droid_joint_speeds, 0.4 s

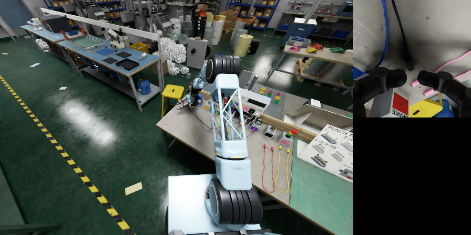R joints 2 54 4 84 3 30 -103, 884 23 67, 20 8 -98, -17 98 4, 14, tips 0 -20 158, 30 124 157, 0 18 160, -30 125 156. Torso joints 543. Base. Camera 18 200 901, 65 -3 -76, -5 -100 0

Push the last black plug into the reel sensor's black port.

[0.01, 0.05, 0.00, -0.02, 0.02, -0.04, 0.04, 0.91, 0.000, 0.000, 0.000, 0.000, 0.000, 0.000, 0.000, 0.000, 0.000, 0.000, 0.000, 0.000, 0.000, 0.000, 0.000, 0.000]
